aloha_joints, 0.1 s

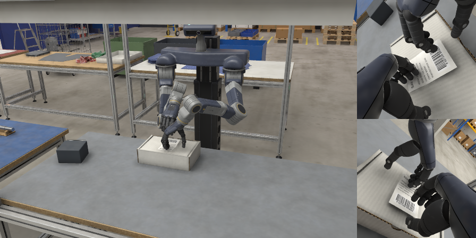R joints -20 37 -18 107 163 103 -151, 495 -6 123, 18 0 -98, 98 1 18, 29, tips 15 25 124, 21 69 125, 4 69 125, -12 69 122, -28 72 109. L joints 12 71 -48 55 73 -91 -51, 583 45 97, -1 12 -99, -9 99 12, 62, tips 15 -9 125, 21 -88 126, 4 -85 126, -13 -85 122, -27 -87 110. Torso joints 489. Base. Camera 1872 579 793, -86 -34 -37, -36 93 -3
[0.203, 1.247, -0.837, 0.968, 1.271, -1.596, -0.892, 0.65, 0.015, -0.009, 0.125, 0.021, -0.088, 0.126, 0.004, -0.085, 0.126, -0.013, -0.085, 0.122, -0.027, -0.087, 0.110, -0.357, 0.649, -0.320, 1.874, 2.848, 1.803, -2.639, 0.30, 0.015, 0.025, 0.124, 0.021, 0.069, 0.125, 0.004, 0.069, 0.125, -0.012, 0.069, 0.122, -0.028, 0.072, 0.109, 0.489, 0.000, 0.000, 0.000]

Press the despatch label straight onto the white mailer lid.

[0.221, 1.242, -0.842, 1.046, 1.268, -1.634, -0.830, 0.67, 0.014, -0.009, 0.125, 0.021, -0.085, 0.126, 0.004, -0.091, 0.127, -0.013, -0.084, 0.122, -0.027, -0.086, 0.109, -0.369, 0.619, -0.164, 1.927, 2.856, 1.744, -2.802, 0.61, 0.015, 0.010, 0.124, 0.021, 0.085, 0.125, 0.004, 0.084, 0.125, -0.012, 0.085, 0.122, -0.028, 0.086, 0.109, 0.490, 0.000, 0.000, 0.000]
